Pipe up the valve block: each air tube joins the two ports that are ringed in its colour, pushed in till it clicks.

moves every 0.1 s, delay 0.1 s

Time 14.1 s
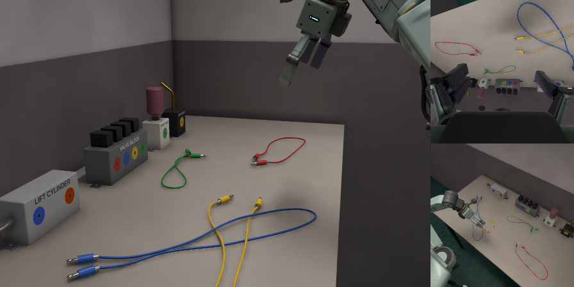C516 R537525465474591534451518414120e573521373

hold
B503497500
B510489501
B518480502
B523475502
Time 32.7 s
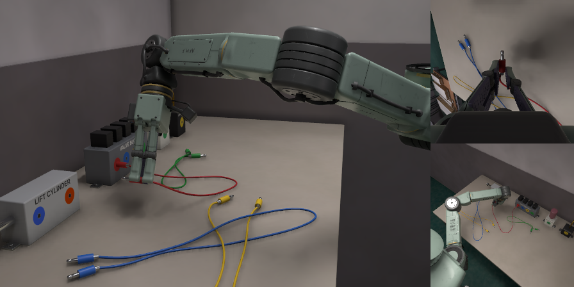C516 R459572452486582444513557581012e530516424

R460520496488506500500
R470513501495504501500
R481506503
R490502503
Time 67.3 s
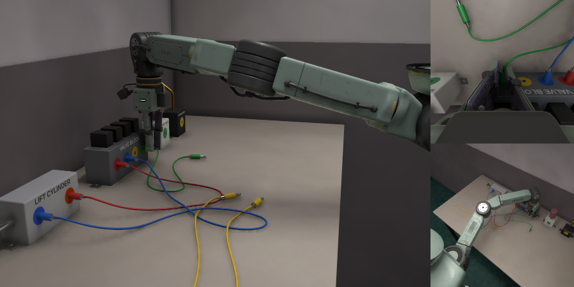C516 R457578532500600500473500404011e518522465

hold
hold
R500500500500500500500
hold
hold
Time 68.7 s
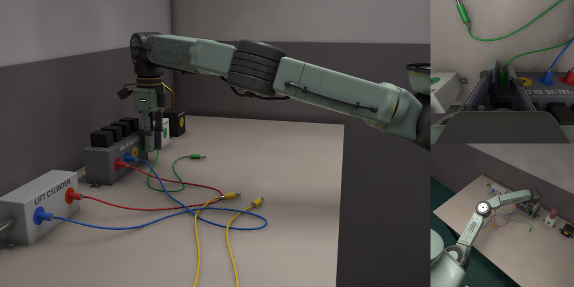C516 R457578532499600500473500404025e518522465

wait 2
R500499500
R502494500500500499500
R503488500500501499500
R504483500501506502500
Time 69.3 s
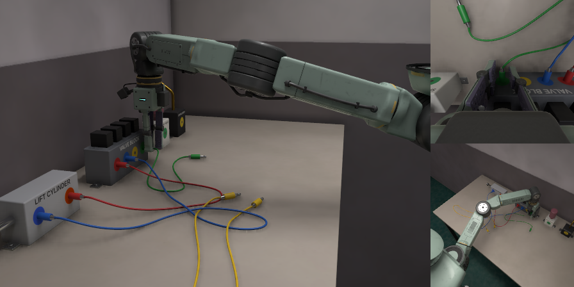C516 R458576532500600500473500404026e519521465

R505482500502513506500
R507486499503523512500
R509493500504531516500
R510497502503535520500e504504455
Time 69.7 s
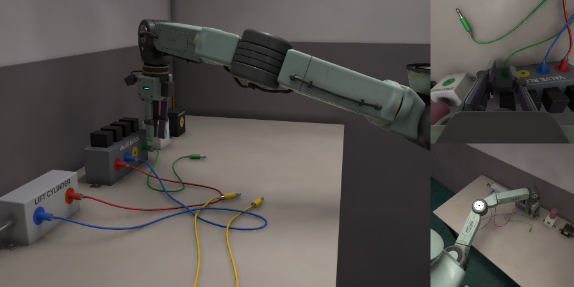C516 R460570532487599505448498415026e521516453

R509499504501535522500e504508459
R509500504499535523500e507502464
R509499505497532523500e509498470
R510500506495532525500e507505472
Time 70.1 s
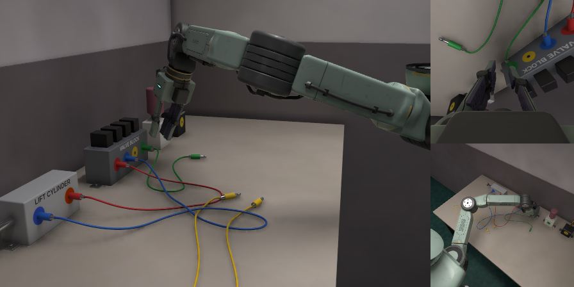C516 R464569533461590519416474452026e524517437

R510500506493531525500e504513476
R509499506490529522500e504507483
R509499506486528517500
R510500506481529508500
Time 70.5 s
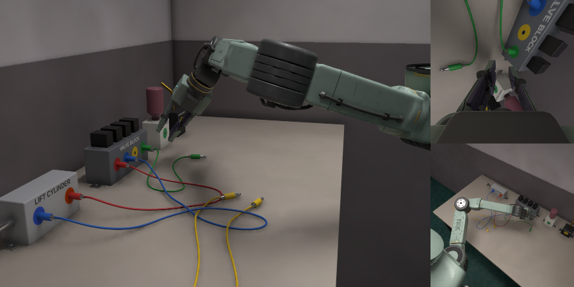C516 R469568536443576530420440497026e526519430

R510501505476529500500e494502513
R510501505475529495500e490507520
R511503505474531491500
R512501506475533490500
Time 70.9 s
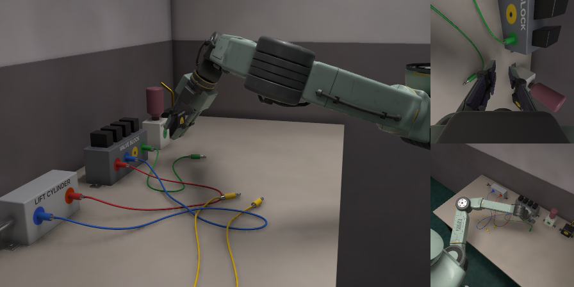C516 R473569538457587525430450552026e523519437

R511500506478534490500
R511502505481534488500
R511506504482536487500
R511512504485535487500
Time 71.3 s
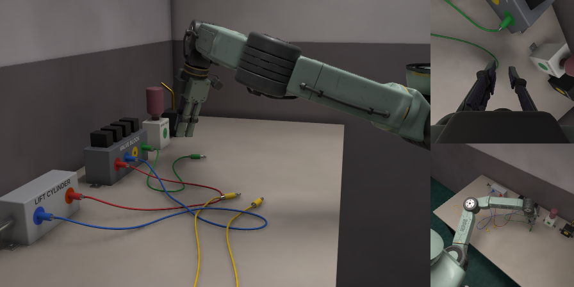C516 R478570541483598511463483591026e520519451

R509517504489531489500
R506519503493522492500
R504516501497512496500
R502511500
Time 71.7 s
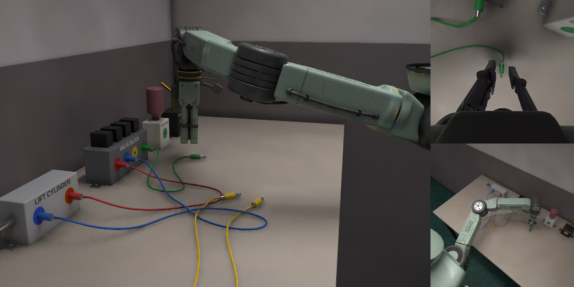C516 R482577542500600500500500600026e518525459

R500506500
R500503500
hold
hold
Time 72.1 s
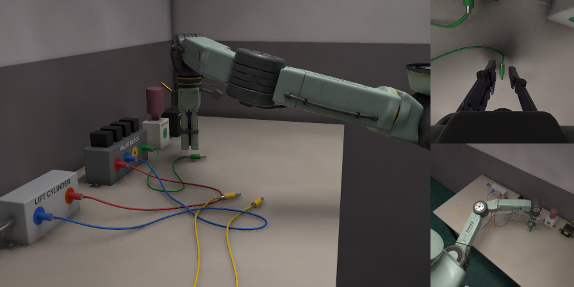C516 R482579542500600500503500600026e518526459

R500501500
R500506500
R500511499499500500500
R499514499
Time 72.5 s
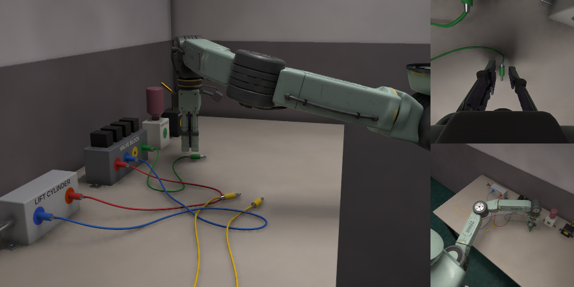C516 R482582542500600500502500600026e517527459

R499514500
R500511500
R500508500
hold
